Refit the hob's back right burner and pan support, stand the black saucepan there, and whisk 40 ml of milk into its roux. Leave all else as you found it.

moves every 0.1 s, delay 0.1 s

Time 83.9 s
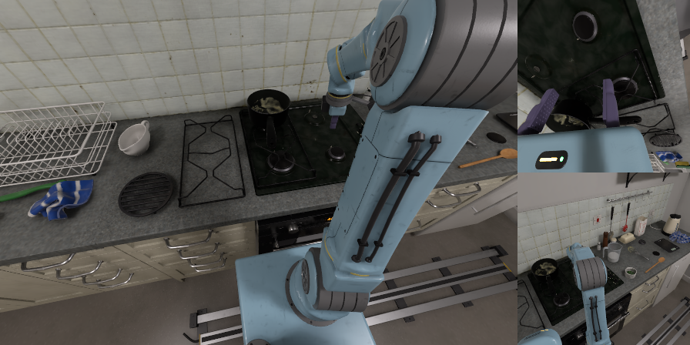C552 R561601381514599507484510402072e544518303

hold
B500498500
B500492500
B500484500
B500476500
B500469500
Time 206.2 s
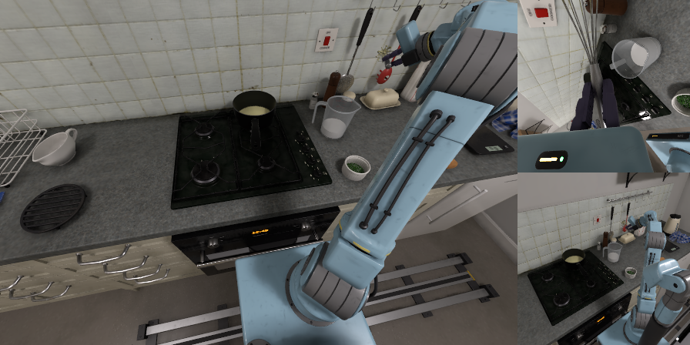C552 R610572417464568564566567466014e579534322

R554540489507486480500
R544549490506484481500
R539554490505483481500
R534558491503482482500
R529560493503481483500
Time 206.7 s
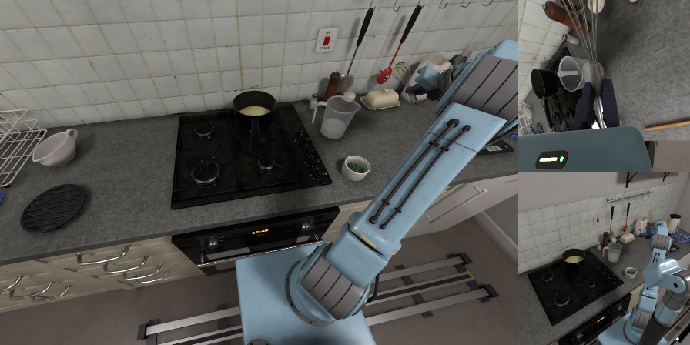C552 R636597412471572563592540497014e594545326

R528562493503480483500
R527562493504479483500
R527559493504480483500
R525557494504481484500
R517548496503486489500
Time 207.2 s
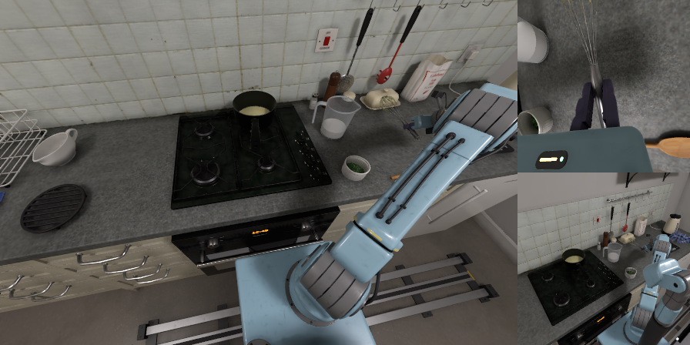C552 R651630408472577558594508534014e608564332

R508536498502493494500e513520502
R503523499
R501515499
R500506500
hold
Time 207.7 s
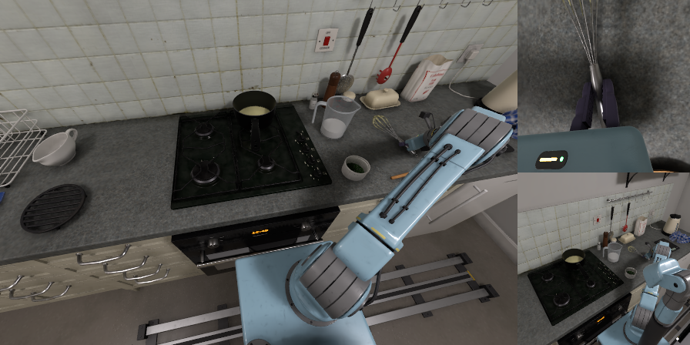C552 R655645407473578557590500543014e612570332

hold
R500501500500500500510
R500501500500500500508
hold
hold
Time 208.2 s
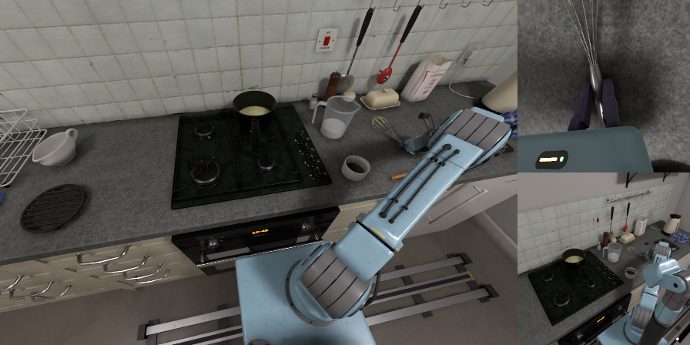C552 R655646407473578557590500543022e612570333

R500496500500500500510
R502491500
R503486500500500500515
R503482498
R503474495500500500511
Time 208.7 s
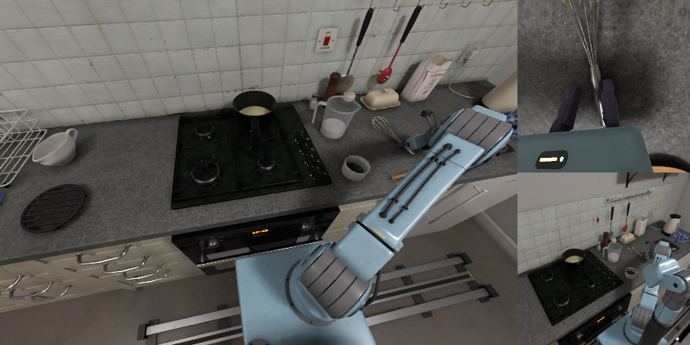C552 R656641407473578557590500543040e611568332

R504466491
R505460489500500500514
R504456488
R504456488500500500512
R504460489
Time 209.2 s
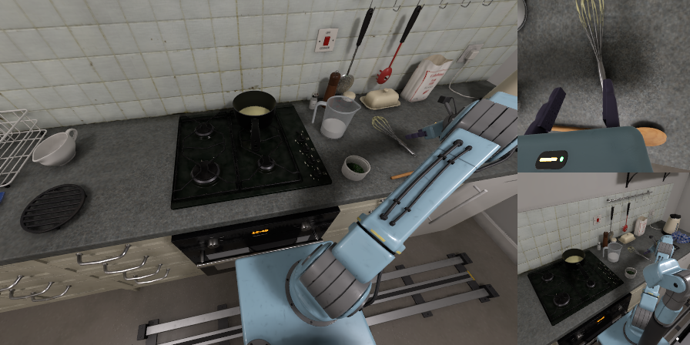C552 R658621402473578557590500543062e608558326

R504469491500500501505
R502478494
R501488497
R501494499
hold
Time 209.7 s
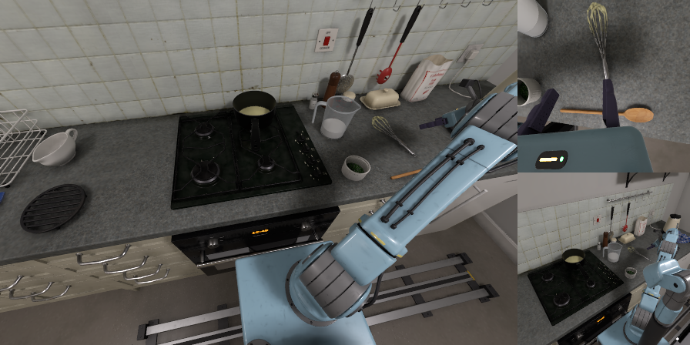C552 R659608398473578557590500543071e608555323

R500501500
hold
hold
hold
hold
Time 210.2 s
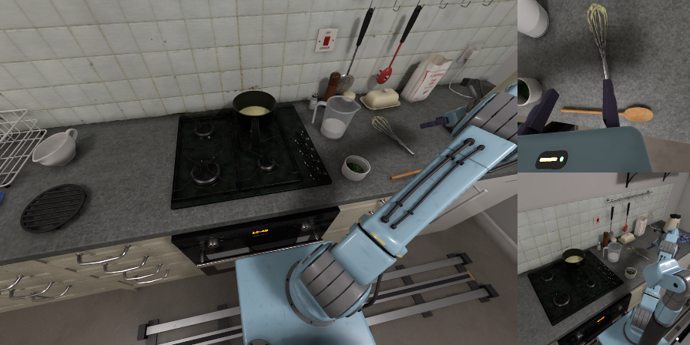C552 R659608398473578557590500543071e608555323

hold
hold
hold
hold
hold
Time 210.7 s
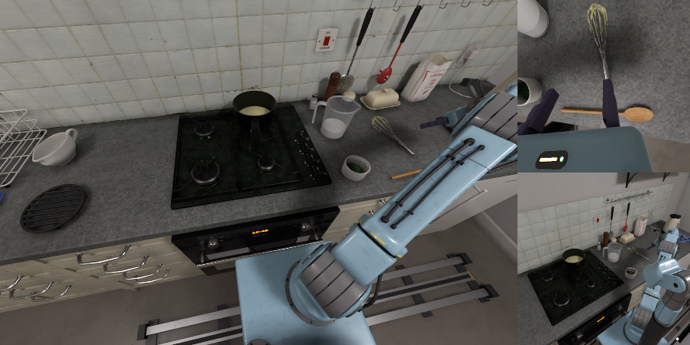C552 R659608398473578557590500543071e608555323

hold
hold
hold
hold
hold
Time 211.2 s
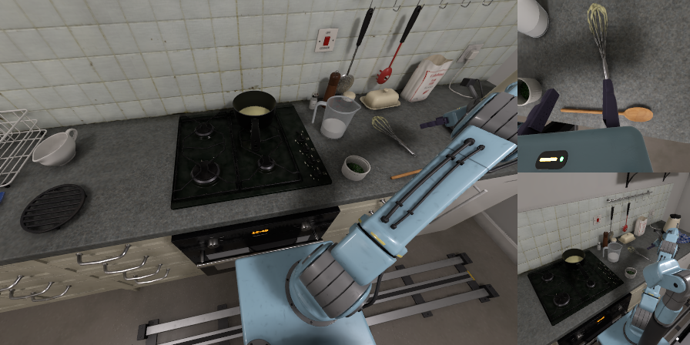C552 R659608398473578557590500543071e608555323

done
